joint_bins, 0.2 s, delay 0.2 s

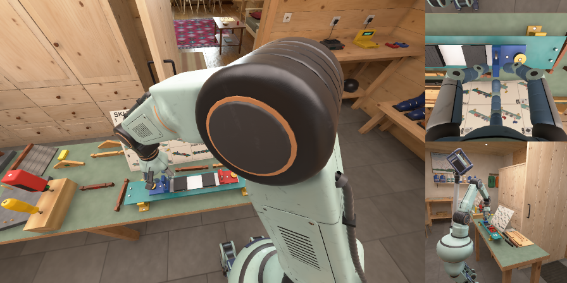R joints -47 23 102 -6 52 -10, 323 352 146, -3 -1 -100, 50 87 -3, 31, tips 0 -24 147, 21 11 147, -20 12 146. Torso joints 283. Base. Head -9 52. Camera 47 199 678, 61 -9 -78, -15 -99 0

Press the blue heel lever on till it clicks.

121 120 141 124 120 137 56 128 128 128 128 128 128 128 128 128 128 128 128 128 128 128
